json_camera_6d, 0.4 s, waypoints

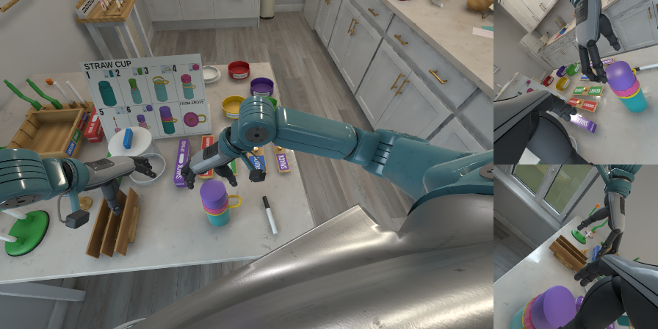R -86 46 544, 0 57 82, -100 1 0, 92, tips 15 -7 124, 22 100 125, 4 100 125. L -265 62 515, 0 57 82, -46 73 -51, 96, tips 15 8 124, 22 -102 125, 4 -102 126. Base. Camera 1566, 0 -57 -82
{"right": {"position": [-0.086, 0.046, 0.544], "rotation": [0.008, 0.824, -0.566, -1.000, 0.008, -0.003], "gripper": 0.092, "thumb": [0.015, -0.007, 0.124], "index": [0.022, 0.100, 0.125], "middle": [0.004, 0.100, 0.125]}, "left": {"position": [-0.265, 0.062, 0.515], "rotation": [0.888, 0.379, -0.261, -0.460, 0.727, -0.510], "gripper": 0.096, "thumb": [0.015, 0.008, 0.124], "index": [0.022, -0.102, 0.125], "middle": [0.004, -0.102, 0.126]}, "base": [0.000, 0.000, 0.000]}

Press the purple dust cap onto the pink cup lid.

{"right": {"position": [-0.069, 0.002, 0.511], "rotation": [0.009, 0.824, -0.567, -1.000, 0.009, -0.002], "gripper": 0.094, "thumb": [0.015, -0.009, 0.124], "index": [0.021, 0.102, 0.125], "middle": [0.004, 0.102, 0.125]}, "left": {"position": [-0.265, 0.062, 0.515], "rotation": [0.888, 0.379, -0.261, -0.460, 0.727, -0.510], "gripper": 0.096, "thumb": [0.015, 0.009, 0.125], "index": [0.021, -0.102, 0.126], "middle": [0.004, -0.102, 0.126]}, "base": [0.000, 0.000, 0.000]}
